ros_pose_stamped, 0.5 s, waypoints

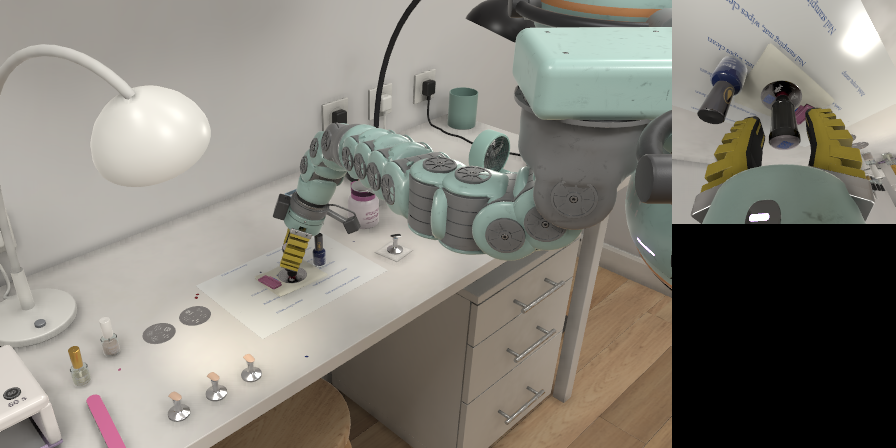R 620 -358 53, 35 0 -94, -3 100 -1, 46. Camera 465 683 718, 6 -86 -50, -100 -6 -2
pose: {position: {x: 0.6201, y: -0.3583, z: 0.0532}, orientation: {x: -0.016, y: 0.984, z: -0.001, w: 0.176}}
gripper: {position: 0.0462}

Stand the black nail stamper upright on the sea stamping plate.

pose: {position: {x: 0.6201, y: -0.3583, z: 0.1332}, orientation: {x: -0.017, y: 0.984, z: 0.001, w: 0.177}}
gripper: {position: 0.0846}
